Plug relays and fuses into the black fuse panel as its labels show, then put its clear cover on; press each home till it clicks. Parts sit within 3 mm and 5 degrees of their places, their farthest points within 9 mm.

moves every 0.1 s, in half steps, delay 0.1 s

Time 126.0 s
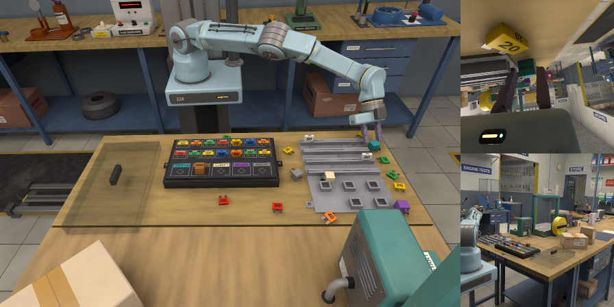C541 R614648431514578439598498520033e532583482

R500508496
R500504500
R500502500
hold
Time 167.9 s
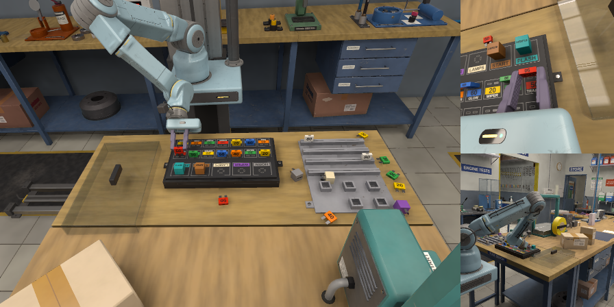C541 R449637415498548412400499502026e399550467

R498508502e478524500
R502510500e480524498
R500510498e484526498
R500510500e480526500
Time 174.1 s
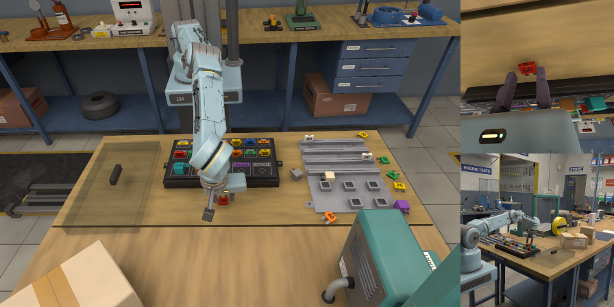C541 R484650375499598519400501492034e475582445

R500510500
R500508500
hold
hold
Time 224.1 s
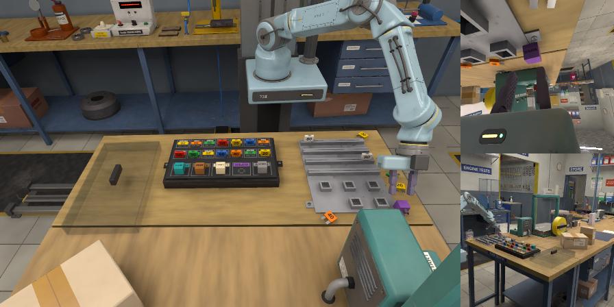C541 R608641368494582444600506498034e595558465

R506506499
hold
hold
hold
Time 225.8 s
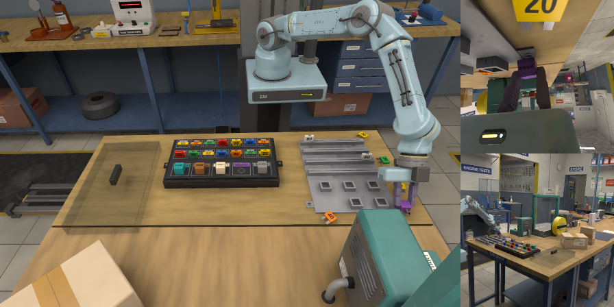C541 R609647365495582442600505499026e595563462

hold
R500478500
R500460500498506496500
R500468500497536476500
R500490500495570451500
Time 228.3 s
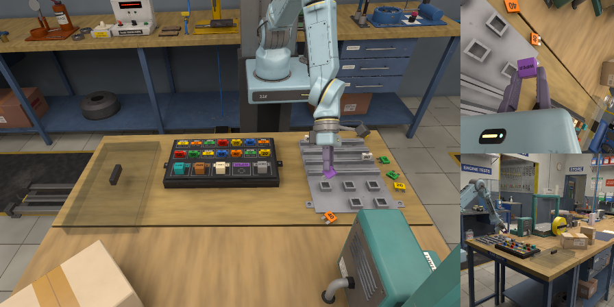C541 R555629382497571429445440442025e544527464

R421492524491526473500e404492514
R421492522491524473500e410496517
R421492524493524473500
R419494524493524471500
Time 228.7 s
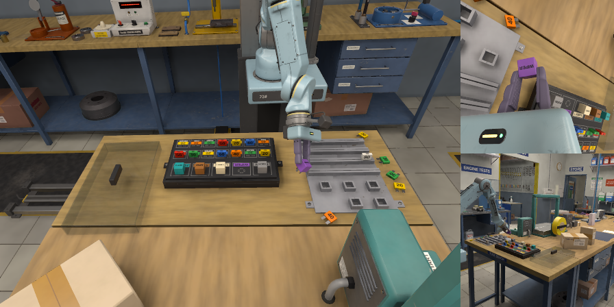C541 R535627387497566425422452460025e518525469

R423494524493522471500
R423496524493522471500
R421498524493524471500
R423504522493522473500
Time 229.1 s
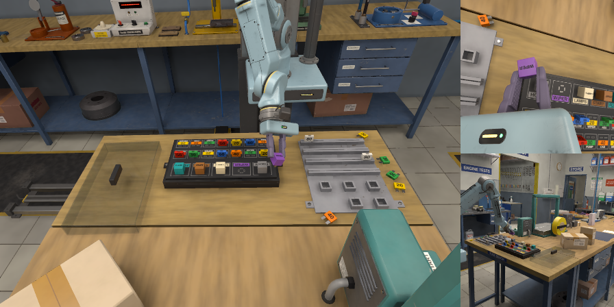C541 R518625393498563422407469478025e498527476

R423506522491522473500
R423512524491522471500
R440536520493520469500
R463558510495518473500
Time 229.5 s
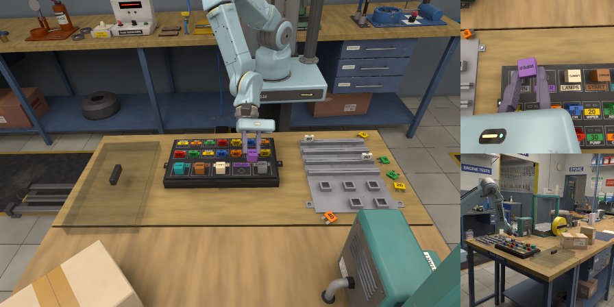C541 R503627397497559419401487494025e482532482

R481548504496512483500
R496522502
R502506502
hold
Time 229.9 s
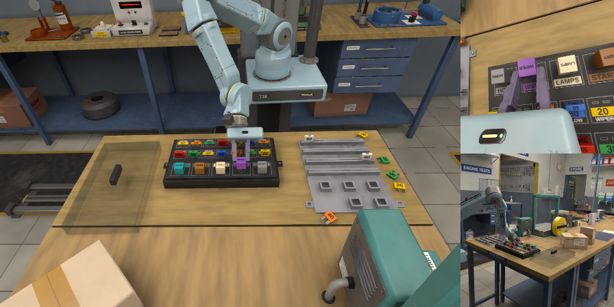C541 R497636399498557418400500502025e471543483

hold
R500500500
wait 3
R500502500
R498504500
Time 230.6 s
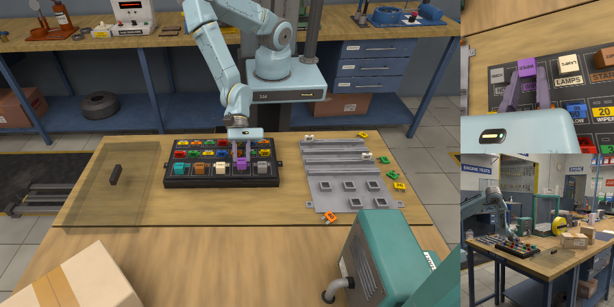C541 R497636399498557418400500502025e471543483

R498506500
R500508500
R500510500
R500510500
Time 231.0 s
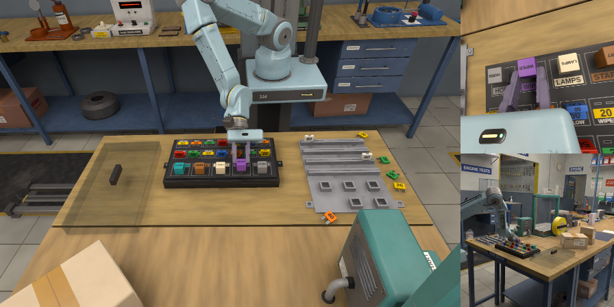C541 R497638399498557418400500502025e470545483

R500510500
R500510500
R500514500
R500516498
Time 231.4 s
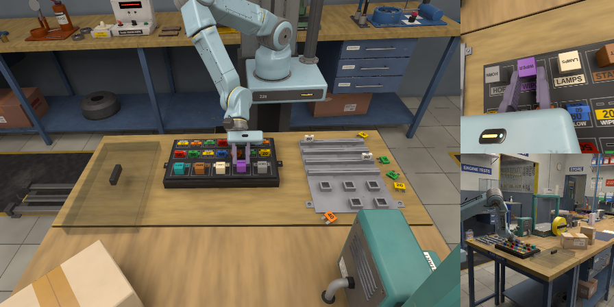C541 R497639399498556417400500502025e469547482

R500518498e505506490
R500520498
R500524498
R500526498
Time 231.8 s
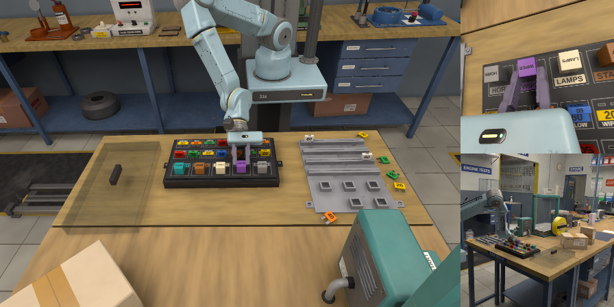C541 R497640399498555416400500502025e469548482

R500526498
hold
hold
R500512498
R500506498506498501510
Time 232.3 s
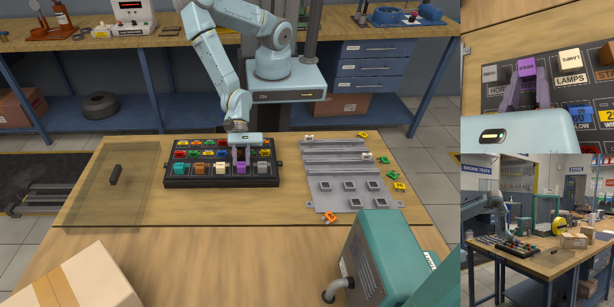C541 R497640399498555416400500503025e469548482

R498504498504498500505
R496504500
R498500500
hold
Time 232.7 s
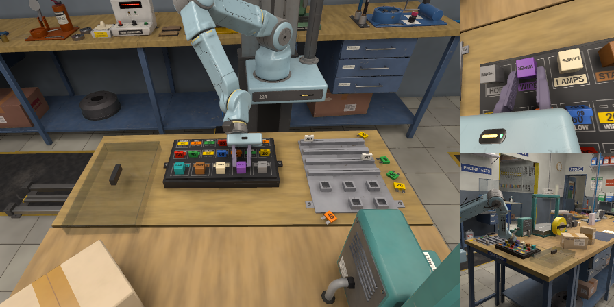C541 R497641399499557418400500502031e469548482

hold
hold
R500480500
R500458500
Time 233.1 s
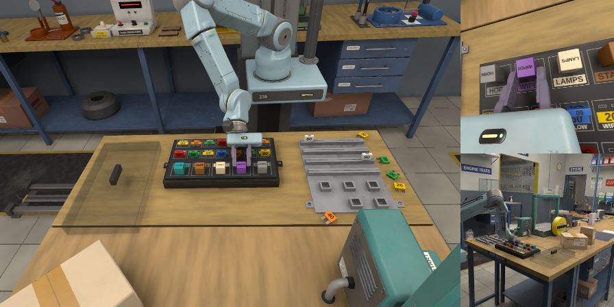C541 R497640399499557418400500502031e470546482

R500440502
R500438500501496506504
R500462500502474538500
R500488500501452570500
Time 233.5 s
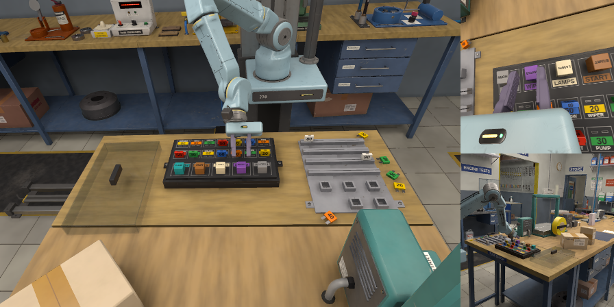C541 R497628399498557418400495498032e476535486

R500498498501440587500e561466472
R500500500503438587500
R500500500503438589500
R500500500502444581500
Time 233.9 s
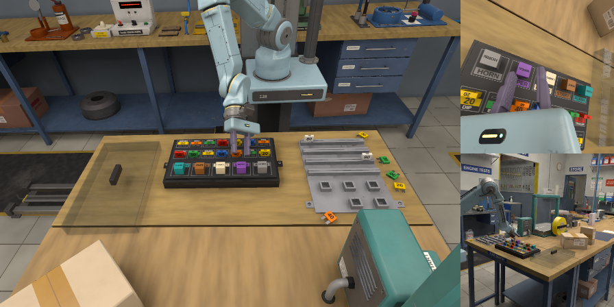C541 R497628399499557418433438458035e489528480

R516494498506456559500
R535492496511472531500
R561494492514478520500
R581500493514476520500
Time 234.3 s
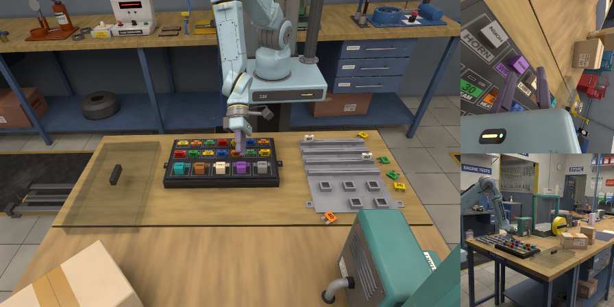C541 R502627398501561421476423441035e500524477

R593502492514474522500e587484477
R591504492514474522500
R594506490514472522500
R591510492512472521500
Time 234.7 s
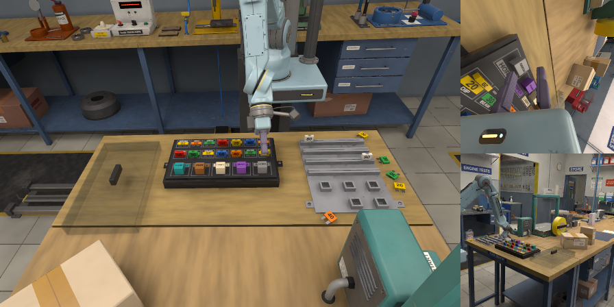C541 R522627396505569428502428431035e519521473

R591512492512472521500
R591514492510472521500
R593514492510472523500
R591514492510472523500
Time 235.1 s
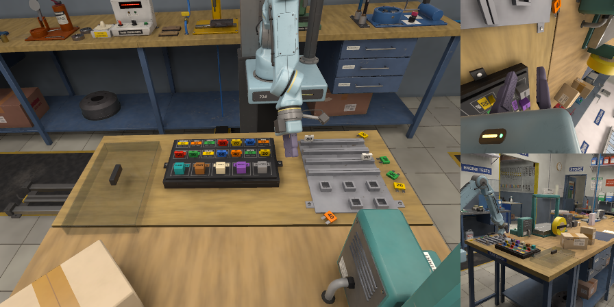C541 R543630394508576435529436429035e537522469

R593514492508472523500
R591514492506474523500
R594516490505472525500
R594516490507472525500
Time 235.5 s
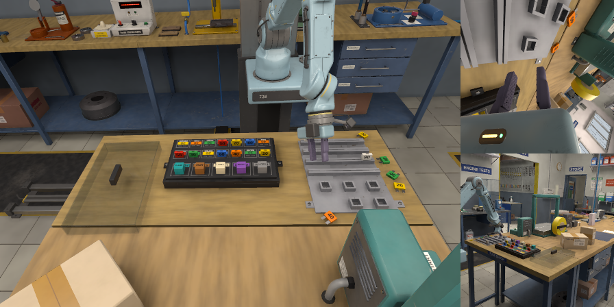C541 R563633393507581442554448434035e558526468

R591516492507474525500
R593516492505474525500
R593516492505474525500
R592516490505472527500
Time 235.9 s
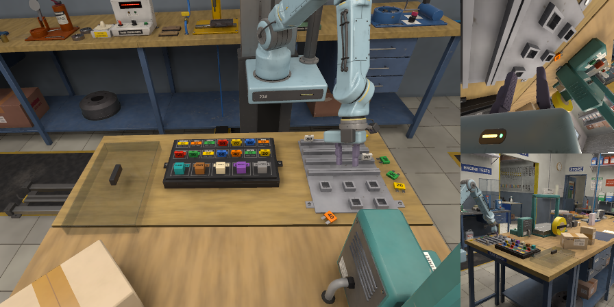C541 R584637391503585447575463445035e578533470

R593518492505472527500
R593520492505474527500e567546509
R593520492505474527500
R585520491505476525500
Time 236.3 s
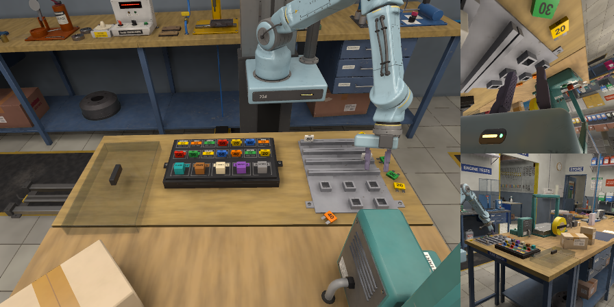C541 R602640389497587450589480460035e590540472

R567526493506478523500
R545528495504480519500
R520518498503488510500
hold
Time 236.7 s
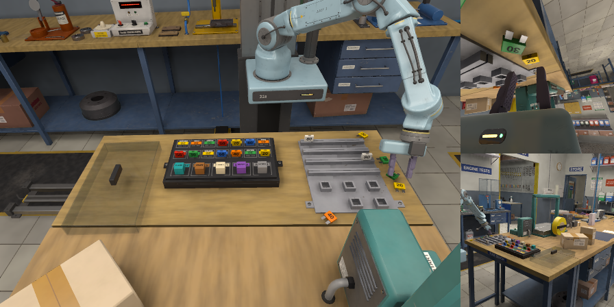C541 R617646388490588453597498476035e599552472

hold
R500500500
hold
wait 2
R499510494
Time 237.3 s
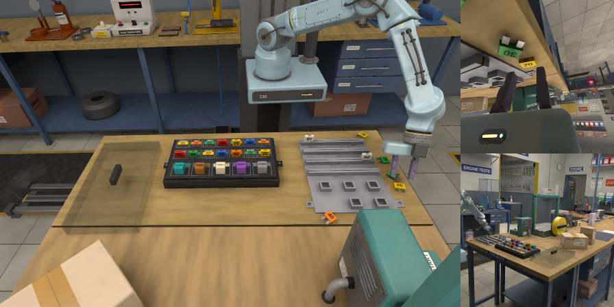C541 R618646388490588453597499477035e599552472

R499520490502502500500
R499524490
R501518492
R498514496
